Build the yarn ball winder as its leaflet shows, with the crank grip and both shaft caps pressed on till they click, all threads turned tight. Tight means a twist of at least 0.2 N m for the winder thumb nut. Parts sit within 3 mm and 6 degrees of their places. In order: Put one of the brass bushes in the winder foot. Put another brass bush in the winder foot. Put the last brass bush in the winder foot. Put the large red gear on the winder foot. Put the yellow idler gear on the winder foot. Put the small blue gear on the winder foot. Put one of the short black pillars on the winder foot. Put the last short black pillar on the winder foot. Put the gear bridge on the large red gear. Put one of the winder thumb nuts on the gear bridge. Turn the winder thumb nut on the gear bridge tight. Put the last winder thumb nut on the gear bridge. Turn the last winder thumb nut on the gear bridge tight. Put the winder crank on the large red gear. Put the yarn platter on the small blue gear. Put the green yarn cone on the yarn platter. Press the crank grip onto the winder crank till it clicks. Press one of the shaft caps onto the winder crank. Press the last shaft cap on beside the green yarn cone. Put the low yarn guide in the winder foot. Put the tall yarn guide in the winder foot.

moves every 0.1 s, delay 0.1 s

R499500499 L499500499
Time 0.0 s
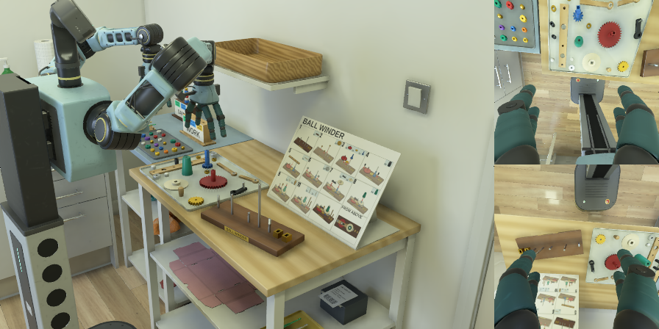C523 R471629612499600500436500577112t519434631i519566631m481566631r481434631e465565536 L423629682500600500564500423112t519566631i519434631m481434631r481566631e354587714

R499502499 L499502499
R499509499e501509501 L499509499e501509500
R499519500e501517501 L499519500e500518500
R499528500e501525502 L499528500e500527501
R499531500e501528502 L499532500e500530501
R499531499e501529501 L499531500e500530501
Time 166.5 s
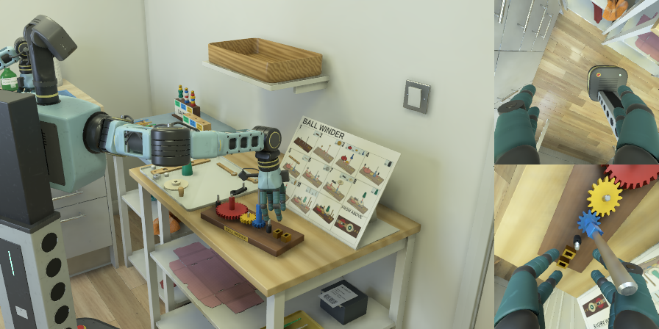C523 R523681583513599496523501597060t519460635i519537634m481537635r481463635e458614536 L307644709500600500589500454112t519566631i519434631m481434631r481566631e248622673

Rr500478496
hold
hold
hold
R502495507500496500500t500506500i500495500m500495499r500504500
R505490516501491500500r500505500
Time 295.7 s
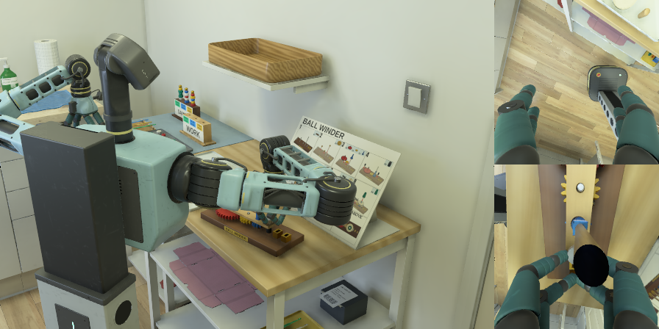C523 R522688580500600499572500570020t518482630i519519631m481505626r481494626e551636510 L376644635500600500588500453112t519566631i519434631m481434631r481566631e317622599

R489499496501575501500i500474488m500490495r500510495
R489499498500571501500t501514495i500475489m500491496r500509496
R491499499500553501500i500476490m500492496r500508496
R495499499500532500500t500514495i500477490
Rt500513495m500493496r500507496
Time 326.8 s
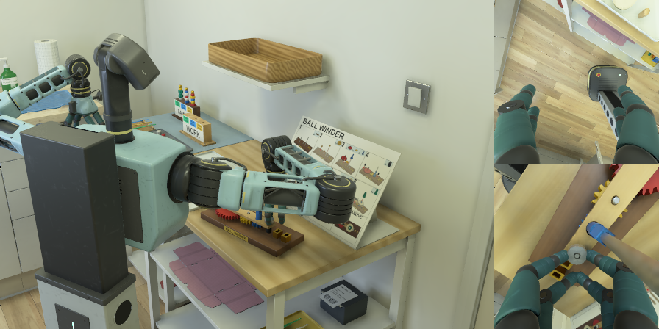C523 R523689582501600500530500595020t518483630i519519630m481505629r481496630e551635511 L376644635500600500588500453112t519566631i519434631m481434631r481566631e317622599

R498499495500529501500
hold
hold
hold
R500499499500500500500
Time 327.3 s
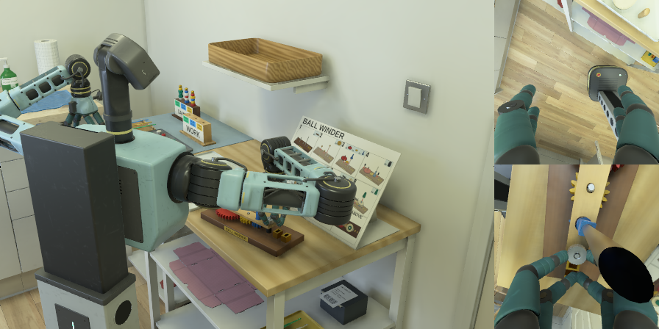C523 R523689581500600499553500585020t518483630i519519630m481505629r481496630e551635511 L376644635500600500588500453112t519566631i519434631m481434631r481566631e317622599

R500499499500503500500
R498499497500519500500
R496499495500538500500
R494499493500554500500
R493499493500559500500
R494499495500547500500
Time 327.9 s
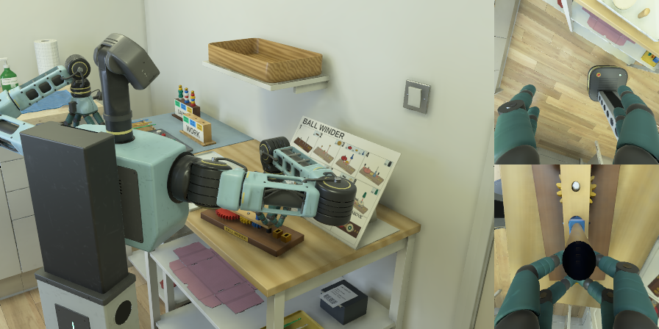C523 R522689580500600499575500567020t518483630i519519630m481505629r481496630e551636510 L376644635500600500588500453112t519566631i519434631m481434631r481566631e317622599

hold
hold
Rt501531482i500454464
hold
hold
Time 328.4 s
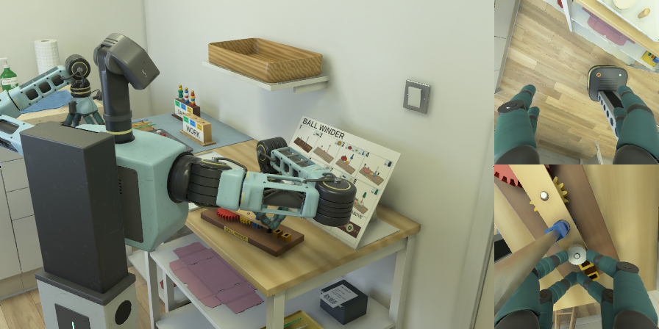C523 R520689579501600499595500532020t518483630i519519630m481505629r481496630e551636510 L376645635500600500588500453112t519566631i519434631m481434631r481566631e317622599

R498499498501517501500e500496500
R495499498501534501500
R493499498501549501500
R492499499501552500500
R494499499500541500500
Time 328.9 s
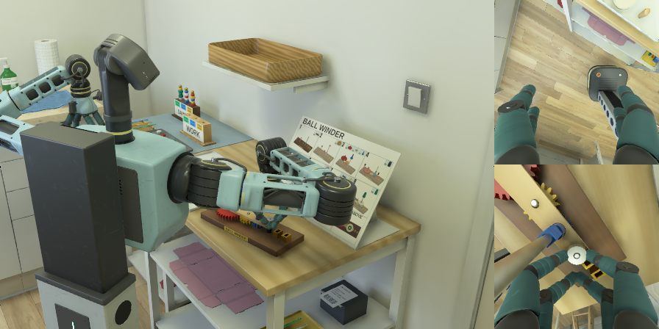C523 R519689579500600499600500508020t518482630i519518630m481505629r481496630e551635510 L376645635500600500588500453112t519566631i519434631m481434631r481566631e317623599

hold
hold
hold
R500499499
hold
